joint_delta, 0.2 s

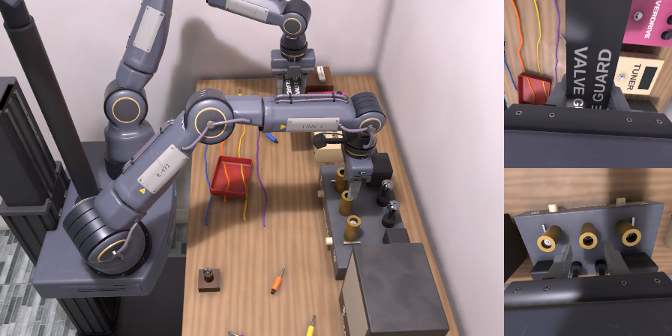R joints -36 64 -52 46 25 86 2, 619 -64 165, 0 0 -100, -2 100 0, 48. L joints 13 27 23 82 -31 78 -73, 504 254 192, 0 0 -100, 100 1 0, 49. Torso joints 509. Base. Camera 375 -789 1050, 1 66 -75, 100 -3 -1

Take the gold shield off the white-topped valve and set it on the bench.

R502497500504499497496500 L500500500500500501500490 B500500500
